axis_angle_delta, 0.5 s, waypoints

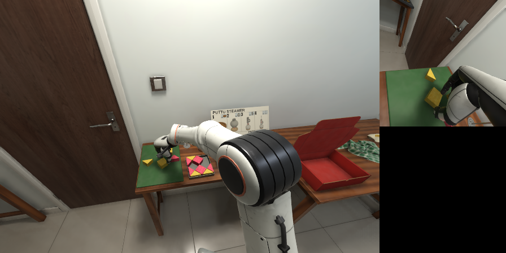R 526 469 873, 4 -2 -100, 47 88 1, 23, tips 21 36 177, 21 98 178, 9 61 105, -14 57 94, -30 55 84. Camera 26 181 1522, 78 21 -59, 26 -97 0

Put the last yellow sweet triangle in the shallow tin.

position: -1.7 10.4 -0.9; rotation: 0.21 0.11 -0.97 11.5; gripper: 2.2; thumb: 0.0 0.2 0.0; index: 0.0 -0.1 0.0; middle: 0.0 0.0 0.0; ring: 0.0 0.0 0.0; little: 0.0 0.0 0.0
